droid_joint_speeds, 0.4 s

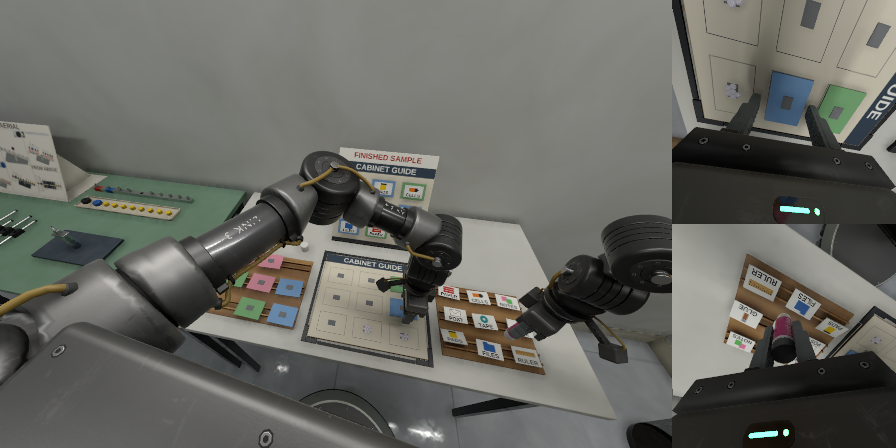R joints 104 50 -121 126 -68 -4 118, 411 -330 104, 0 0 -100, -71 70 0, 25. L joints 86 -16 -112 79 -69 0 102, 431 -92 22, -1 -1 -100, 99 10 -1, 63. Torso joints 748. Base. Head 16 47. Camera 127 22 638, 66 19 -73, 28 -96 0

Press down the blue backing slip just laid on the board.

[0.00, 0.00, 0.00, 0.00, 0.00, 0.00, 0.00, 1.00, -0.08, 0.08, 0.12, 0.11, 0.03, 0.12, 0.01, 0.42, 0.000, 0.000, 0.000, 0.000, 0.00, 0.00]
